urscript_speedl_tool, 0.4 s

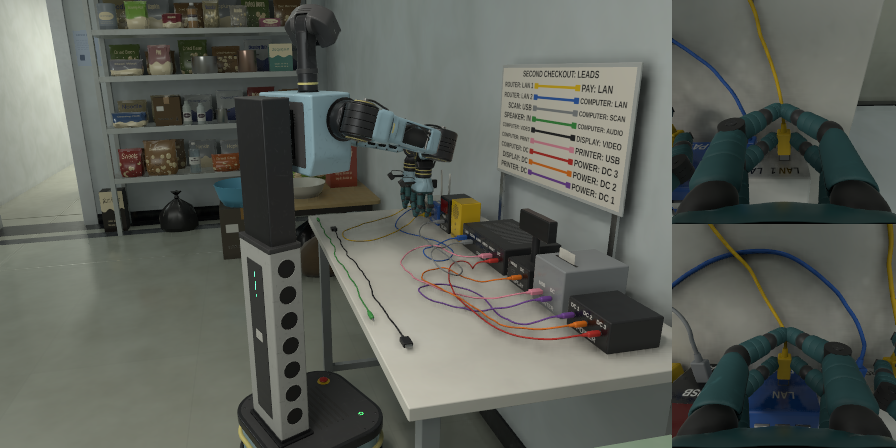R 292 517 1834, -5 100 -1, -23 0 97, 0, tips 19 -2 130, 19 7 130, -19 13 130, -19 -12 130. L 268 517 1964, -4 100 -1, -16 0 99, 0, tips 19 2 130, 19 -7 131, -19 -12 130, -19 13 130. Base. Camera 560, -1 29 96, 100 3 0

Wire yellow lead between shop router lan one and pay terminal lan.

speedl(in_tool([-0.034, 0.000, -0.005, 0.00, 0.00, 0.00]), a=5) # right
rq_move(255) # right
set_thumb([0.000, 0.000, 0.000]) # right
set_index([0.000, 0.000, 0.000]) # right
set_middle([0.000, 0.000, 0.000]) # right
set_ring([0.000, 0.000, 0.000]) # right
speedl(in_tool([-0.030, 0.001, -0.004, 0.00, 0.00, 0.00]), a=5) # left
rq_move(255) # left
set_thumb([0.000, 0.000, 0.000]) # left
set_index([0.000, 0.000, 0.000]) # left
set_middle([0.000, 0.000, 0.000]) # left
set_ring([0.000, 0.000, 0.000]) # left
set_base([0.000, 0.000, 0.000])
